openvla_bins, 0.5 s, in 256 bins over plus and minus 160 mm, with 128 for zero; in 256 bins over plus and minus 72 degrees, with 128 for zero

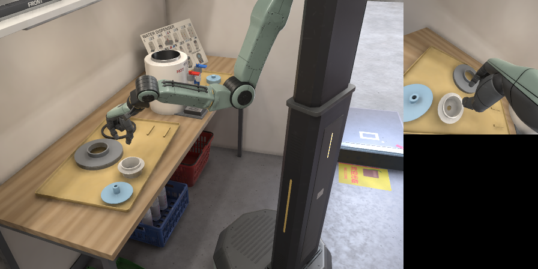R -294 12 1298, -1 81 58, -86 -30 40, 20, tips 19 29 149, 20 83 150, 8 53 90, -13 48 80. Base. Camera 1683, -4 -83 -55

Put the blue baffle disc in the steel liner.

116 211 81 134 130 124 45 128 128 128 128 128 128 128 128 128 128 128 128 128 128 128
